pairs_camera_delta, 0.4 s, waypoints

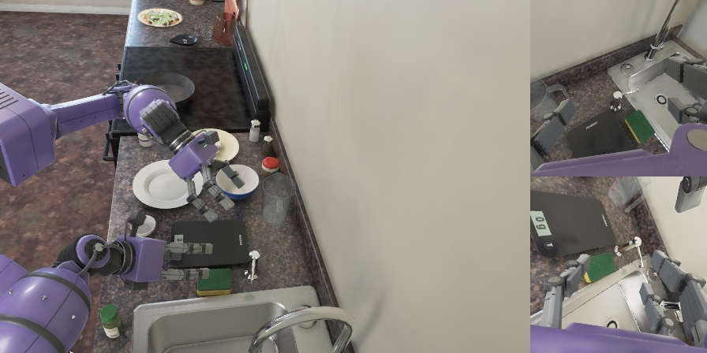R -172 185 873, 59 17 79, 80 1 -60, 85. L -75 53 906, 65 74 16, -25 41 -88, 128. Camera 906, 10 -72 -68

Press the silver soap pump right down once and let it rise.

R: position x=-4 y=+0 z=-3 rotation rx=+0.1 ry=-0.1 rz=+0.0 grip=+43 | L: position x=+0 y=+0 z=+1 rotation rx=+0.1 ry=+0.4 rz=-0.4
